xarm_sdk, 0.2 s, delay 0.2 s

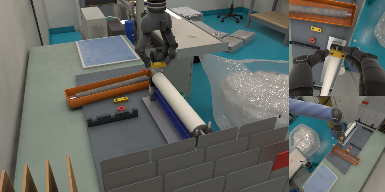R 576 -673 1049, 0 0 -100, -100 -2 0, 44, tips 0 -34 176, 15 26 176, -15 38 179. Base. Camera 1008 55 1442, -39 -74 -54, -88 47 -2
arm.set_servo_cartesian([576.5, -673.3, 1048.5, -179.9, 0.2, -88.8])
arm.set_gripper_position(243)
arm.move_thumb(0.0, -34.4, 176.4)
arm.move_index(15.2, 25.8, 176.3)
arm.move_middle(-15.2, 37.5, 178.8)
base.move(0.0, 0.0, 0.0)

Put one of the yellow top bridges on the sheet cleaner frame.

arm.set_servo_cartesian([578.4, -672.5, 1045.3, -179.7, 0.2, -88.6])
arm.set_gripper_position(167)
arm.move_thumb(0.0, -27.9, 175.0)
arm.move_index(15.2, 27.2, 176.7)
arm.move_middle(-15.2, 25.9, 176.2)
